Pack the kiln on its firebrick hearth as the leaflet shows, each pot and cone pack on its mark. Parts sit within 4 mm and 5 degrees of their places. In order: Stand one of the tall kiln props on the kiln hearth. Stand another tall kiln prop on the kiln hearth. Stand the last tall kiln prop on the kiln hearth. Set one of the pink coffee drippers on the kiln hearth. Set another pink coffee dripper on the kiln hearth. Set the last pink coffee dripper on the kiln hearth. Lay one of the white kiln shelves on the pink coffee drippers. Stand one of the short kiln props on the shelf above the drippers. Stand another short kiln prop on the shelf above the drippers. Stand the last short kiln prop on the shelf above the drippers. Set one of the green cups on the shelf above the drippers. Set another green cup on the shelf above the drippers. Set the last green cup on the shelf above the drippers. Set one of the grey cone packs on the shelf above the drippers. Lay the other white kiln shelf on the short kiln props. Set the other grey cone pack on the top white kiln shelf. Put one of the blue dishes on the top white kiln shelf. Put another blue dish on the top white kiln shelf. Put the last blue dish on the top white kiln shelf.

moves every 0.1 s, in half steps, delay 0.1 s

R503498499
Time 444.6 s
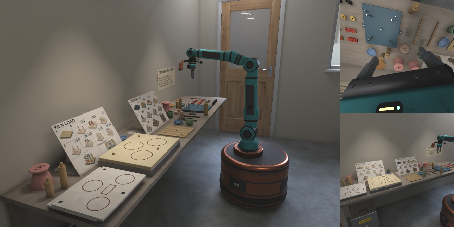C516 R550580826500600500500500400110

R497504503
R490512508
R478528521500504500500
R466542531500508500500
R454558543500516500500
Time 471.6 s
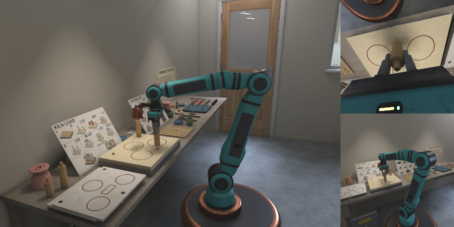C516 R475624576500600500463500407033

R505518498
R505526498
R504526500
R504524502
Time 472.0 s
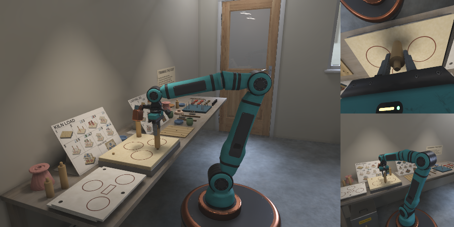C516 R475627576500600500463500407033

R502518501
R500510500
R501504498500500500518
R503500499
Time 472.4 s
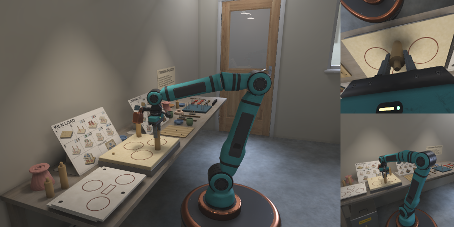C516 R475630576500600500463500407033

hold
hold
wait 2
R502484501
R502468501
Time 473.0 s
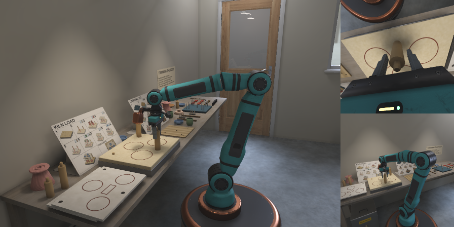C516 R475631576500600500463500407051

R502444501
R503426499
R501410498
R495402496
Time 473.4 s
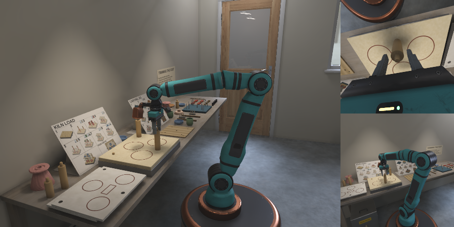C516 R475622576500600500463500407051

R478412486500498500500
R460430473
R433454454500496500500
R413472441500494500511
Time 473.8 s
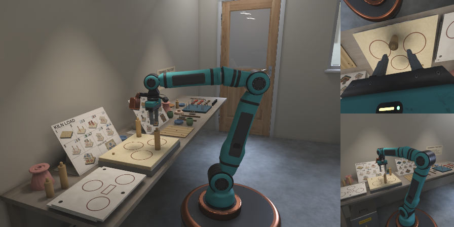C516 R471608573500600500464500407051

R395488432500492500500
R388496427500490500500
R386500426500488500500
R387502425499486502500
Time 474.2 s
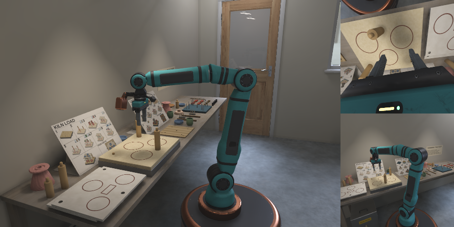C516 R454605562500600501468501405062

R385504424499486502500
R385506424497486501500
R384508426498486499500
R384510426498484499500
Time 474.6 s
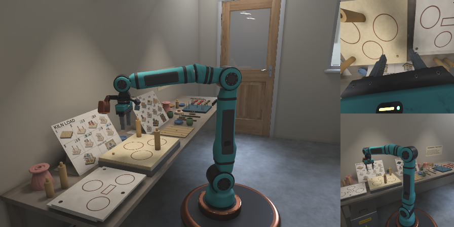C516 R434606549500600501476501403062

R384510426499484502500
R385508424499484502500
R387508425499486502500
R386508426500486500500
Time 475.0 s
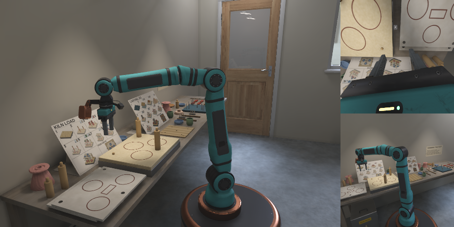C516 R414608537500600501486501401062

R386510426499486502500
R384512426499486502500
R386514426499486502500
R386516426500486500500
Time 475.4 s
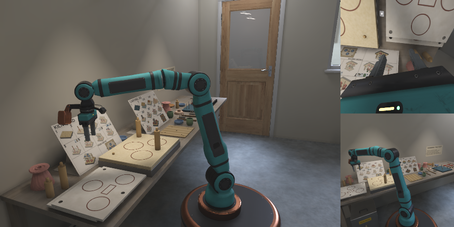C516 R395610524500600501494501400062

R387520429498488499500
R391522431498490499500
R405532439497492501500
R420540448
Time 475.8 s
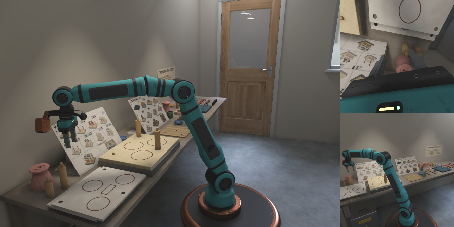C516 R376614512501600500501500400062

R446550464499498502500
R468552479
R486548492
R496536498
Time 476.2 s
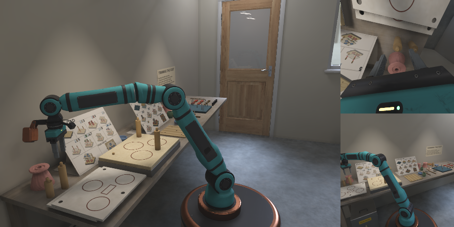C516 R366623505500600500502500400062

hold
R502508501
hold
hold
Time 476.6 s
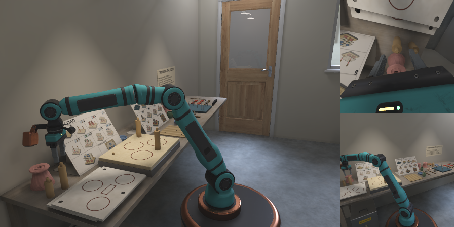C516 R366627505500600500502500400062

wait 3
R503496503
hold
hold
R500510504
R500526504
R500550504
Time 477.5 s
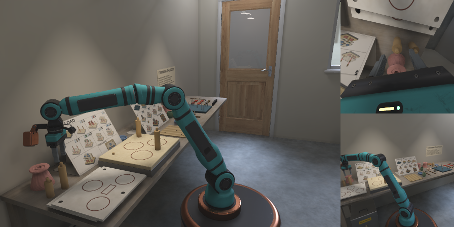C516 R366627505500600500502500400062

R500564504
R503570503
R501566503
R504554502
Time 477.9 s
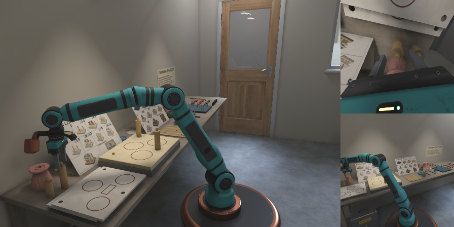C516 R365637506500600500502500400062

R502540501
R502522501
hold
hold
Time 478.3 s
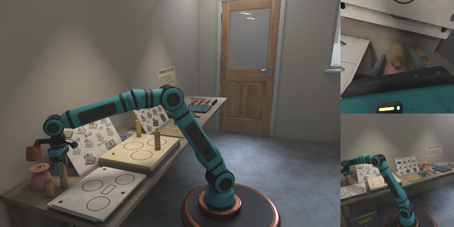C516 R366645506500600500502500400062

hold
R501496503500500500460
R501496503500500500460
R501496503500500500460
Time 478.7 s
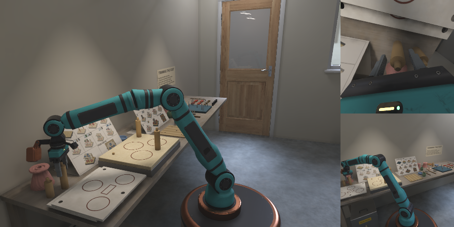C516 R366645506500600500502500400050

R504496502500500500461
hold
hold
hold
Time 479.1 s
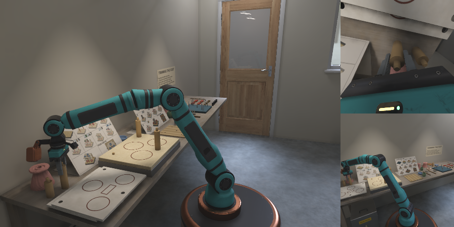C516 R366645506500600500502500400033

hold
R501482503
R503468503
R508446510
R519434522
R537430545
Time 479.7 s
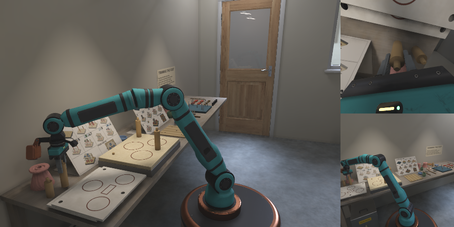C516 R366642506500600500502500400033

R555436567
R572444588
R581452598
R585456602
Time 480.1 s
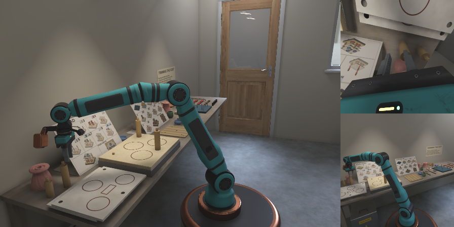C516 R373631516500600500502500400028

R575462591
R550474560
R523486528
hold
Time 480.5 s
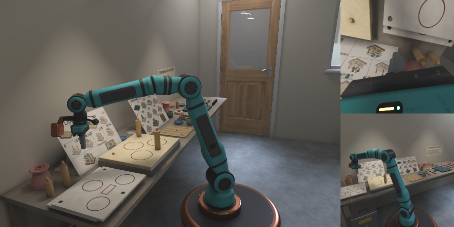C516 R386625531500600500502500400000

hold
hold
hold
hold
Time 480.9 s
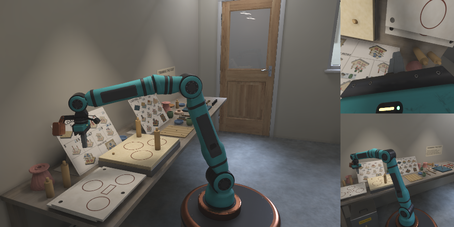C516 R386625531500600500502500400000

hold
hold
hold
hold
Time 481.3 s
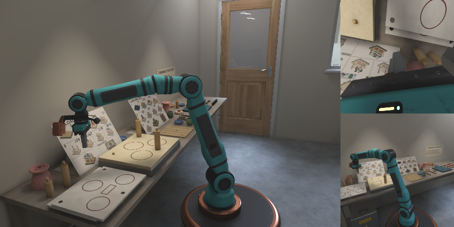C516 R386625531500600500502500400000

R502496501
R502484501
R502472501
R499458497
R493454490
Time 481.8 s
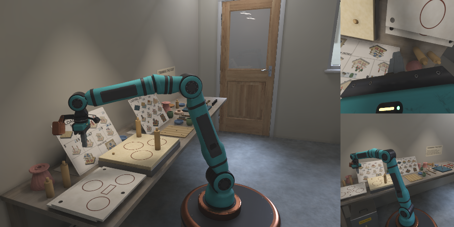C516 R386623531500600500502500400000

R480464476
R467478461
R453492444
R443498432500500500540
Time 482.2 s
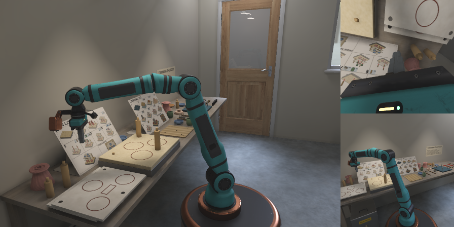C516 R383617528500600500502500400000

R441504427500500500540
R440508429500500500540
R449510437498500499539
R457514450
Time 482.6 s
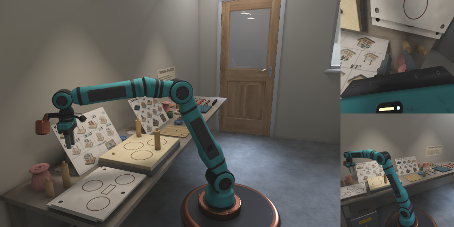C516 R374618516500600501502501400042

R472524465
R483534479499500502500
R493538492
R498530499
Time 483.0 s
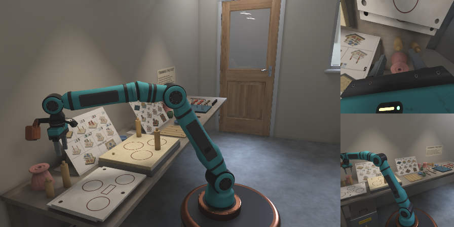C516 R367622509501600500502500400062

R502518501
hold
hold
hold
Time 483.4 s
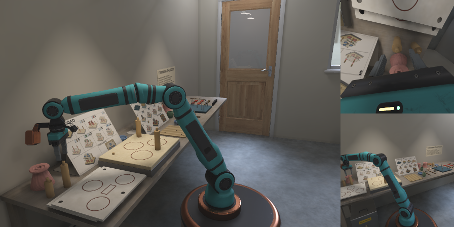C516 R367626508500600500502500400062

hold
R503506503
R503518503
R503534503
R501546503
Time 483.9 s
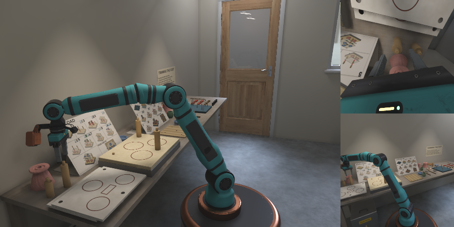C516 R367628508500600500502500400062

R501556503
R503562503
R502558501
R504550502
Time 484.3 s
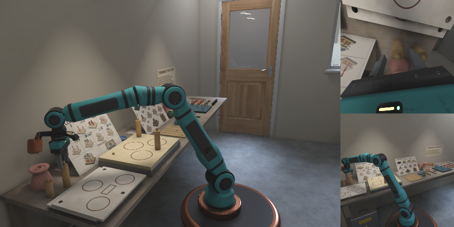C516 R367638509500600500502500400062

R502536501
R501526503
R501514503
hold
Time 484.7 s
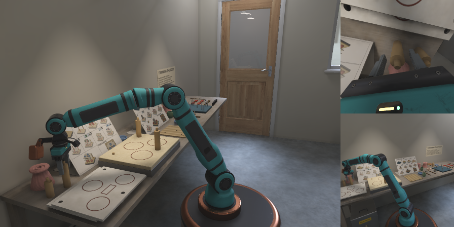C516 R367645509500600500502500400062

hold
hold
R502498501500500500460
R502498501500500500460
R502498501500500500460
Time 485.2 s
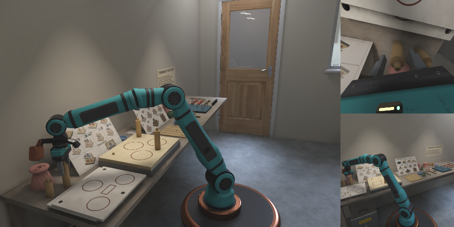C516 R367645509500600500502500400058

R502496501500500500463
hold
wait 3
R501482503
R503468503
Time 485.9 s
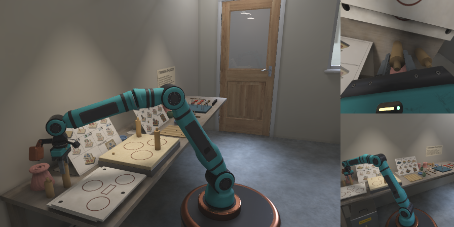C516 R367645509500600500502500400033

R508446510
R519434522
R536430543
R553436563
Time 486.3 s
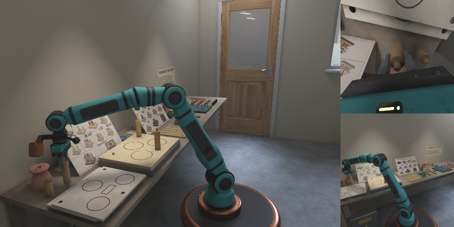C516 R368639510500600500502500400033

R568444582
R579448593
R582450599
R586452601
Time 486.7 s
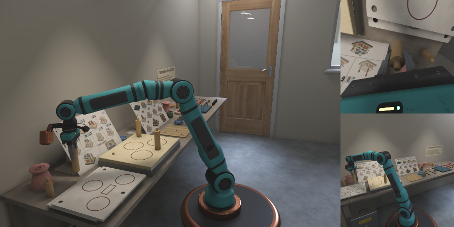C516 R378630522500600500502500400033

R586454601
R586458601
R585460602
R583462602
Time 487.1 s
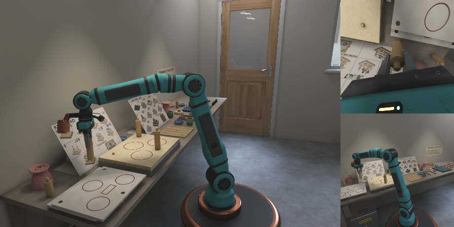C516 R392622538500600500502500400033

R580464595
R573468586
R564480573
R552492561
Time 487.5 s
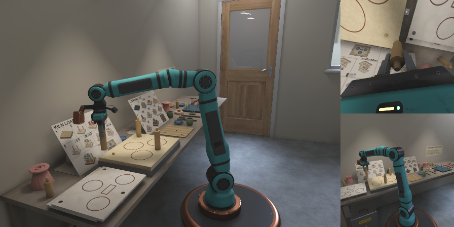C516 R405617555500600500502500400033

R537516543
R524530529
R513538515
R506532505
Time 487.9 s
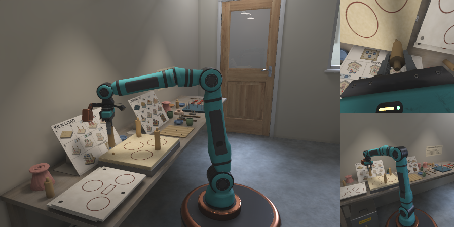C516 R412618563500600500502500400033

R504518502
hold
hold
hold
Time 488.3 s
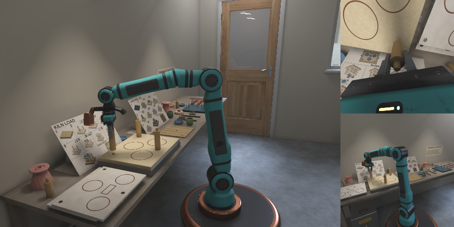C516 R413623564500600500502500400033

hold
hold
R501498498
R502498496
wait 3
